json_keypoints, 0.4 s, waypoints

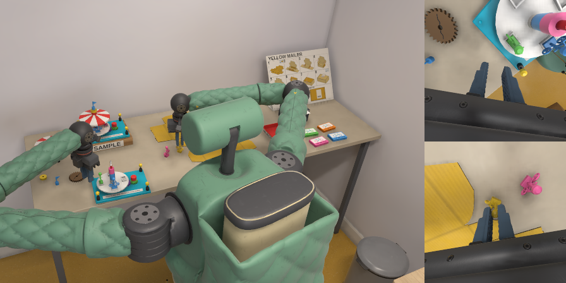R 687 -224 55, 0 0 -100, 37 93 0, 11. L 624 230 88, 0 0 -100, -94 -35 0, 24. Camera -625 568 1155, 65 -49 -58, -56 -83 6
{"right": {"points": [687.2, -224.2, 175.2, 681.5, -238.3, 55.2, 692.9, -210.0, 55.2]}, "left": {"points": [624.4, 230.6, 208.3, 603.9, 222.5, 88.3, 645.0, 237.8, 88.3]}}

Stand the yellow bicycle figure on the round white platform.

{"right": {"points": [685.7, -200.2, 229.2, 679.3, -210.8, 109.4, 690.2, -194.0, 109.1]}, "left": {"points": [744.8, 251.0, 210.6, 720.4, 242.0, 90.5, 769.6, 260.2, 90.6]}}
